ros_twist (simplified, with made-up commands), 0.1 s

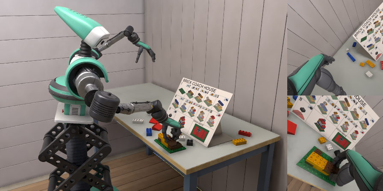R 445 -261 811, 1 0 -100, 97 24 1, 26, tips 15 25 124, 23 65 125, 6 65 125, -10 43 56, -22 42 51. L 448 312 1112, 0 0 -100, -100 -1 0, 96, tips 15 12 123, 21 -106 124, 4 -106 125, -13 -107 122, -28 -104 102. Base. Camera 49 -1446 1426, 20 93 -30, 98 -22 -1

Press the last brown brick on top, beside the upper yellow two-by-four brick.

right_twist: {linear: {x: 0.000, y: 0.000, z: 0.000}, angular: {x: 0.00, y: 0.00, z: 0.00}}
right_gripper: {position: 0.010}
right_thumb: {thumb_x: 0.000, thumb_y: 0.000, thumb_z: 0.000}
right_index: {index_x: 0.000, index_y: 0.000, index_z: 0.000}
right_middle: {middle_x: 0.000, middle_y: 0.000, middle_z: 0.000}
right_ring: {ring_x: 0.000, ring_y: 0.000, ring_z: 0.000}
right_little: {little_x: 0.000, little_y: 0.000, little_z: 0.000}
left_twist: {linear: {x: 0.000, y: 0.000, z: 0.000}, angular: {x: 0.00, y: 0.00, z: 0.00}}
left_gripper: {position: 0.096}
left_thumb: {thumb_x: 0.000, thumb_y: 0.000, thumb_z: 0.000}
left_index: {index_x: 0.000, index_y: 0.000, index_z: 0.000}
left_middle: {middle_x: 0.000, middle_y: 0.000, middle_z: 0.000}
left_ring: {ring_x: 0.000, ring_y: 0.000, ring_z: 0.000}
left_little: {little_x: 0.000, little_y: 0.000, little_z: 0.000}
cmd_vel: {linear: {x: 0.000, y: 0.000}, angular: {z: 0.00}}
